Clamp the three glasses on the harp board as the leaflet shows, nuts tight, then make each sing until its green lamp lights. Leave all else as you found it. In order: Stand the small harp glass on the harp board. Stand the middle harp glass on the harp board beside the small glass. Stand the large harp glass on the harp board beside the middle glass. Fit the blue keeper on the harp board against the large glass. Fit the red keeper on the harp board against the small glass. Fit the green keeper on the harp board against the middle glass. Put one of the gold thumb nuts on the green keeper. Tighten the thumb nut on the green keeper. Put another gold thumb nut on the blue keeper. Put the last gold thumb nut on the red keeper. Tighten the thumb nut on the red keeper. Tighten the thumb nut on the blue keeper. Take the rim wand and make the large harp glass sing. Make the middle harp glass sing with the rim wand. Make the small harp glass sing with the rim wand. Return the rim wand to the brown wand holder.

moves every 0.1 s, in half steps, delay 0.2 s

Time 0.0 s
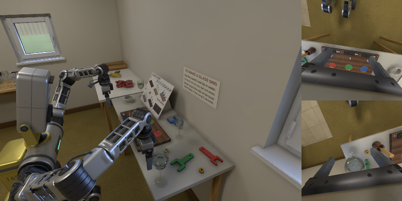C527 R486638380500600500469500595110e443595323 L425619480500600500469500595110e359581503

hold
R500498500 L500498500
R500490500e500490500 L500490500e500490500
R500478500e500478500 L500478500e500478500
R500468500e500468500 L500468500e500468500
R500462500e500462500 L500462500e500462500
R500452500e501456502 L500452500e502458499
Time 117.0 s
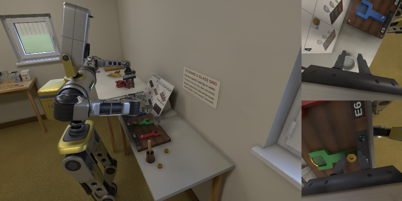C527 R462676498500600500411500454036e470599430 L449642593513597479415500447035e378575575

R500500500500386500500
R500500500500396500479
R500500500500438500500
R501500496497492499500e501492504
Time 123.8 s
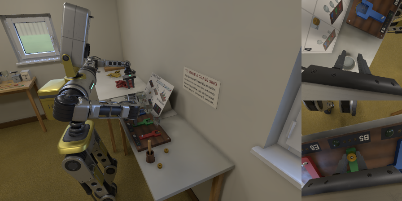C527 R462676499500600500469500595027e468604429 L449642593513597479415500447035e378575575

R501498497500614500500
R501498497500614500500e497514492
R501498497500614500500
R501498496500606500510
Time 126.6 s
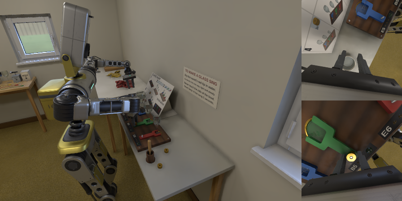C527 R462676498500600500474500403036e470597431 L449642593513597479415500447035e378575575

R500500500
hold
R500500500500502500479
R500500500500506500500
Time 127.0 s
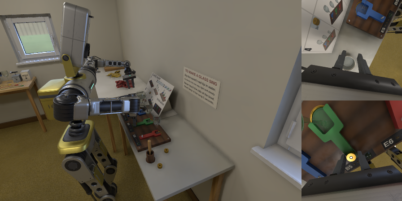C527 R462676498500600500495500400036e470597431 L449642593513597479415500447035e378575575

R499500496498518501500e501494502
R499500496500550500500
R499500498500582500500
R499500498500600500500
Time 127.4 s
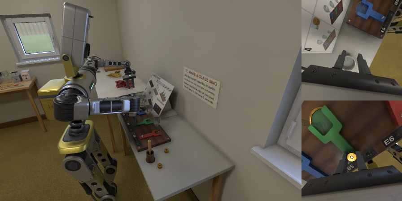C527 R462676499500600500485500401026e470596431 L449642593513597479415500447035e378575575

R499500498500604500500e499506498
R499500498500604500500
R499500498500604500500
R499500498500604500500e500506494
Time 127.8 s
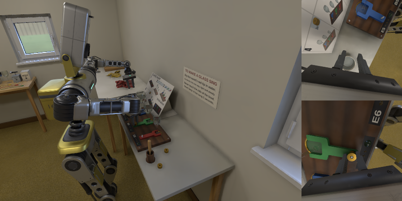C527 R462676499500600500424500435026e470598431 L449642593513597479415500447035e378575575

R499500498500604500500
R501500497500604500500
R501500497500604500500e500508494
R501500497500604500500
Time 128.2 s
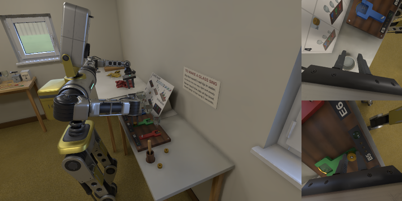C527 R462676499500600500400500505026e469599430 L449642593513597479415500447035e378575575

R501500497500604500500
R501500497500606500500e498512494
R501500497500606500500
R501500497500604500500
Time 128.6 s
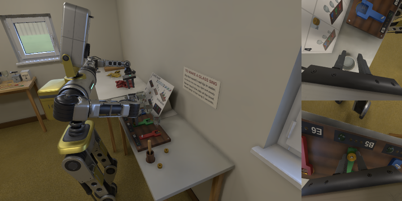C527 R462676499500600500431500572026e469602430 L449642593513597479415500447035e378575575

R501500497502604499500e500510494
R501500497502604499500
R501500497500604500500
R501500497500598500500
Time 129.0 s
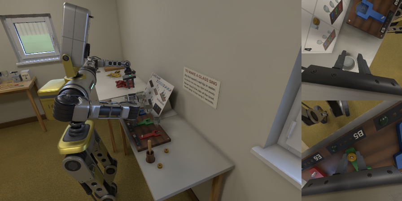C527 R462676499500600500498500600026e468604429 L449642593513597479415500447035e378575575

R503500497500584500500e499508496
R501500496500558500500
R501500496498536501500
R499500498498522501500
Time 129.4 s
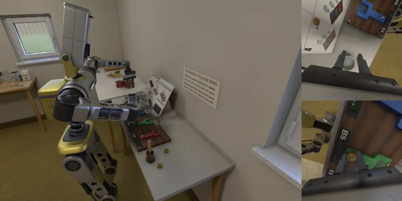C527 R462676499500600500557499582026e467607428 L449642593513597479415500447035e378576575

R499500498500514500500
hold
hold
R499500498500534500500
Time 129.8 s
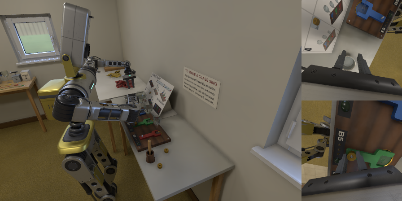C527 R462676499500600500566499575026e467607428 L449642593513597479415500447035e378576575

R499500498500562500500
R499500498500558500500
R499500498500540500500
R499500498500522500500
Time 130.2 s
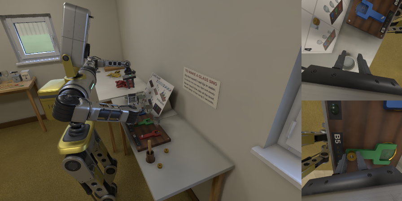C527 R462676499501600500584499554027e467609427 L449642593513597479415500447035e378576575

hold
R498500501500502500500
hold
hold
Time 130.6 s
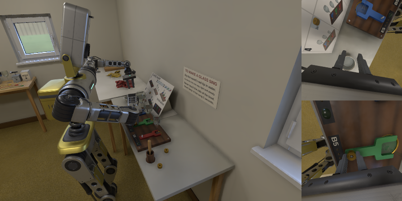C527 R462676498501600500591499542026e466610427 L449642593513597479415500447035e378576575

R498500501501500502511
hold
hold
hold
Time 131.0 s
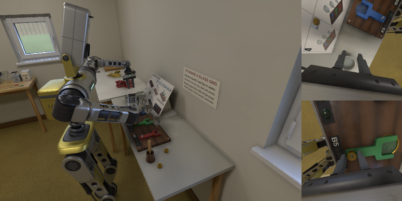C527 R462676499500600500591500542037e466610427 L449642593513597479415500447035e378576575

R502492499 L502496495500502500506
R502480499e509484501 L504490488501506497500
R502456495499498498500 L511478473502514495500
R506430487499496498500 L518466455502524493500
R517414464500488500500 L526452436503534490500
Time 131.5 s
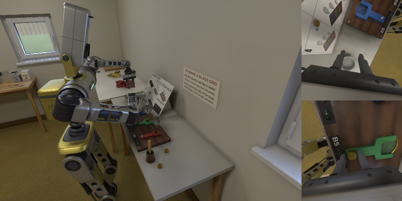C527 R462674499500600500591500542037e467609427 L450641592513597479414501449041e377575575

R531408432500474500500 L535438419505544485500
R543412406498464501500e552454409 L540428405507550483500
R549422393498456501500e546452396 L543424400507554483500
R552440386498452501500e535460383 L543428395507554483500
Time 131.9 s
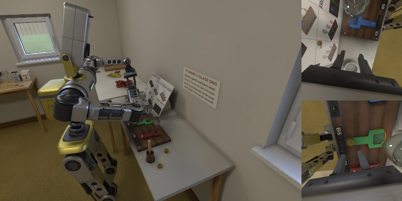C527 R466657491501600501586499551037e474602419 L455632579515596478405509471041e376575575

R554460379499452503500e521470376 L547438389508554482500
R557480373499452503500 L548452385508556480500
R558492371498452501500 L550468380508556480500
R560500370500454500500 L552482377510554480500
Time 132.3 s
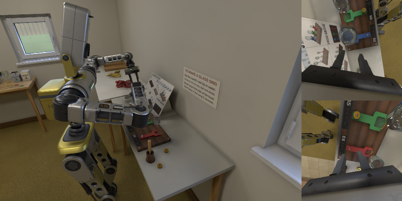C527 R476643467500600500565499576037e482593395 L464617557519595477403522511041e383575576

R560502370500454500500 L553494375510552481500
R558502371498454501500 L553498375510552481500
R557500373498454501500e458478400 L552500377512552481500e607494485
R552500384499458498500e457478416 L552500377512552479500e611490473
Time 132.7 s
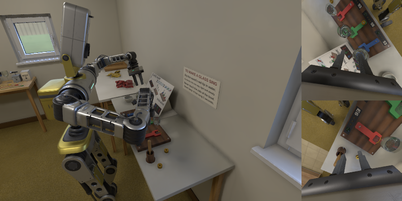C527 R489642439500600501535499594037e478591367 L475612531523594476420533550041e400575577

R544500399499464498500e462484437 L551498375512552479500e616492463
R535500426498472501500 L551502375512552481500e615492448
R523500451498482501500 L553504377514552480500
R512500474500490500500 L552514379513554478500
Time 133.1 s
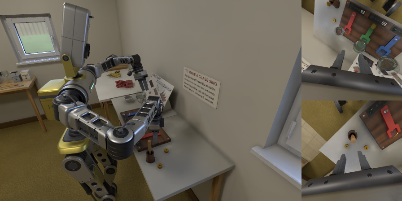C527 R500642414500600501506499600037e469587349 L486612504527593474450536579041e424574571

R505500490 L549532382515554478500
L546554390515554478500
L541576402517554477500
L539592414517552477500
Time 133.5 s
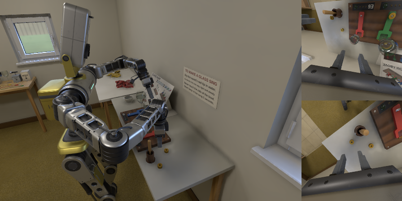C527 R503642407500600501497499600037e466586345 L497615478530591473491531595041e447574556

L535602419517552477500
L534604422516550479500
L534606424516546479500
L535606426513536483500
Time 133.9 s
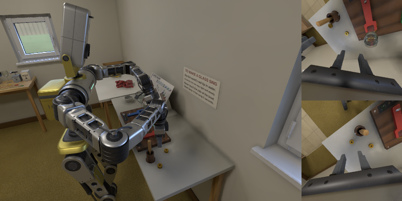C527 R503642408500600500497500600037e466586345 L505633458534590472532517593041e459582540

L533606426510528486500
L528602441507518491500
L518596462
L509576484
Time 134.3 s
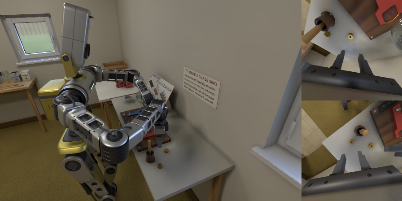C527 R503642408500600500497500600037e466586345 L512655441537588470559502581041e465592523

L504550499
L503526503
L501514502500500500500
hold
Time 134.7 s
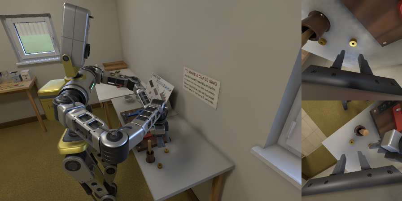C527 R503642408500600500497500600037e466586345 L515671436538588471562500579041e465601514

L501504502
hold
hold
hold
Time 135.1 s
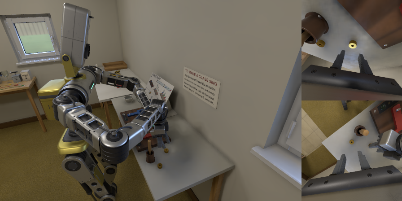C527 R503642408500600500497500600037e466586345 L515673436538588471562500579041e464602513

L498508501
L496520501
L494536502
L494544502499500498500
L496536501
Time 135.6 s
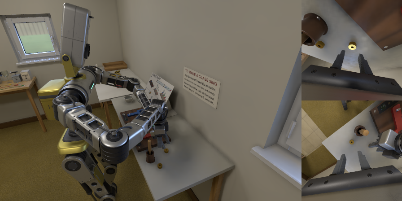C527 R503642408500600500497500600037e466586345 L515675436537588471562500579041e464603513

L498524501
L500512500
hold
hold
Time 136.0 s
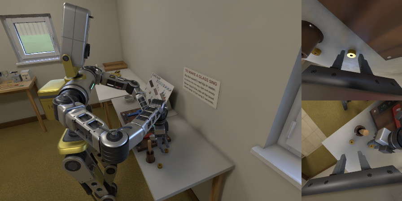C527 R503642408500600500497500600037e466586345 L514683436538587470562500579041e462607512

L500500500500500500474
hold
hold
hold
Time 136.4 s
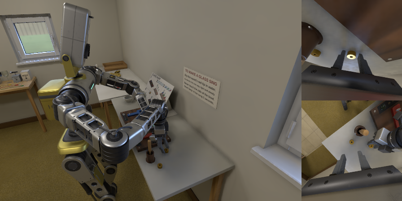C527 R503642408500600500497500600037e466586345 L514683436538588470562500579026e462607512

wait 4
L500488500
R500502500500500500504 L498470501
R500510500 L486446507499496503500
R500522500 L466432517498488507500
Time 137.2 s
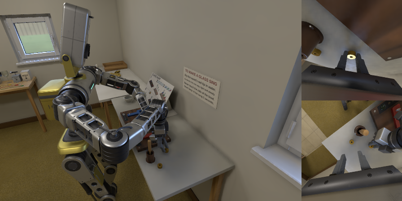C527 R503643408500600500497500600037e466586345 L514682436538587470562500579026e462607512

R500542500 L438432529499470515500
R499564498 L414442537498452524500
R497586499 L407450542497440529500
R498598501 L407456544500434530500
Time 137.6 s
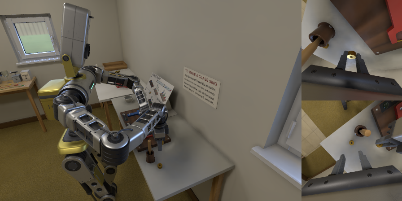C527 R503649408500600500497500600041e466588345 L504668441536590475549505587026e463600520

R500592500e501532515 L413460548501430527500
R500576500499500498500 L420464556502428525500
R500548500 L428472566504428522500
R500528500 L436478576507428521500
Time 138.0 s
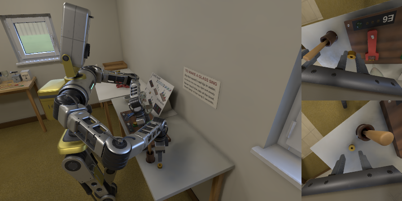C527 R503668407500600500497500600041e466596348 L485659450526596489501511599026e462598527

R502512499 L446484585509426518500
R500506500 L452490596512426515500
R500502500 L456494603513426512500
L461494603513426508500
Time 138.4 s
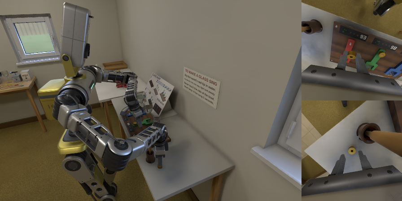C527 R503674407500600500497500600041e466599349 L473654467514599505449503586026e458599535

L461496605517428505500e464478560
L461496605520428503500e465468557
L461494605522428501500e463460556
L461492605523430498500e459456553
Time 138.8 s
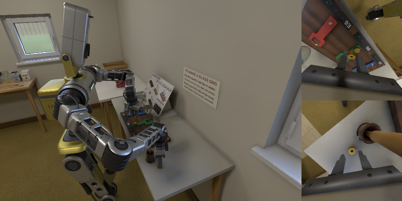C527 R503674407501600500497500600041e466599349 L464653490503598520413492548026e450597548

L463492605526430495500e458458549
L461492605527432492500e447472549
L460494608527438492500
L462498607524448491500
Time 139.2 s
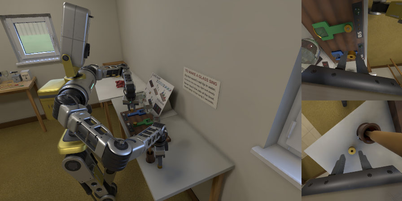C527 R503674407501600500497500600041e466599349 L456651512490593535400491496026e442588559

L470522587517466494500
L479544561509484497500
L489544529504494499500
L497530510
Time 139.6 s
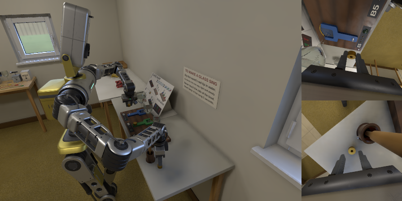C527 R503674407501600500497500600041e466599349 L449654532482588544407499464026e427586569

L502516499
L501510497
hold
L500502500
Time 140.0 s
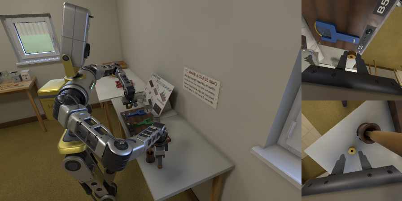C527 R503674407501600500497500600041e466599349 L448660535482588544407500462026e424588570

hold
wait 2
R500510500 L500504500
R498522501 L500512500
R498536501499500503500 L497524499
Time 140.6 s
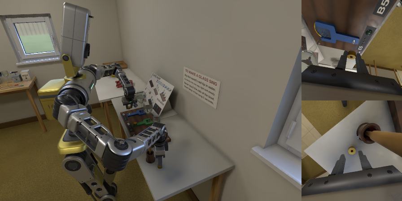C527 R503674407501600500497500600041e466599349 L448660535482588544407500462026e424589570

R500544500 L497532499
R500538500 L500536500
R500526500500500500475 L500534500500502500500
R500512500 L500526500
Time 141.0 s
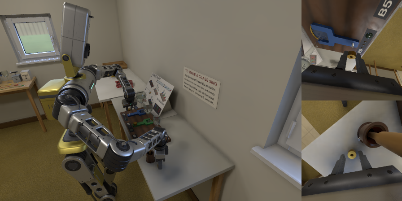C527 R503682408499600499497501600041e466602351 L448666534482588544407500462026e425591569

L500520500
L500514500
L500510500
L500510500
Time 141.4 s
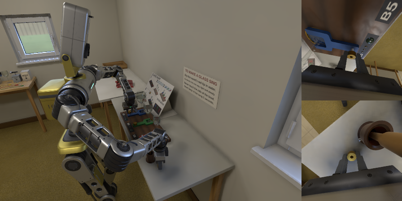C527 R503684408499600499497501600026e466603352 L448671535482588545407500463026e426593568

hold
hold
R500492500 L500502500
R501476504500498500500 L499494498
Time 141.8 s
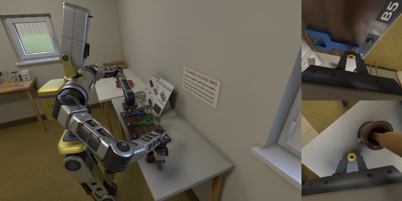C527 R503684408500600499497500600026e466603352 L448671535482587545407500463026e427594568

R504452518502494499500 L499480498
R508436535500488500500e519474512 L500466500
R519440570500470500500e538478546 L501460502
R526454601500452500500e549486576 L500462500
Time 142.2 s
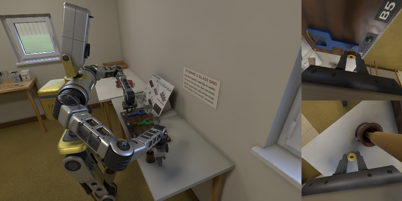C527 R503677410500600500494500600026e466602351 L448668534482588544407500463026e426593568

R525460616500442500500e549492595 L500472500
R517460619500436500500e545484601 L500482500
R492458613502432499500 L500490500
R463458603501430497500 L500496500
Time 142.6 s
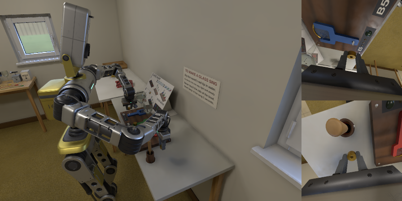C527 R508667431499600500459500591026e476598365 L448661534482588544407500463026e425590570

R427458586501430497500 L500498500
R404460571500432500500 L500498500
R395464557500440500500
R399474549501448502500
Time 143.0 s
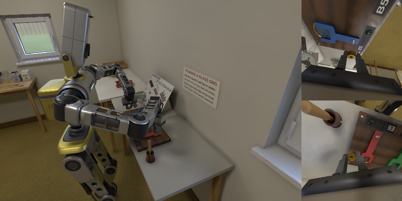C527 R498658452501600500419501559026e481595381 L448661535482588545407500463026e424589570

R419504540501464502500
R444532528500482500500e498514530
R471538515500494500500
R491526503
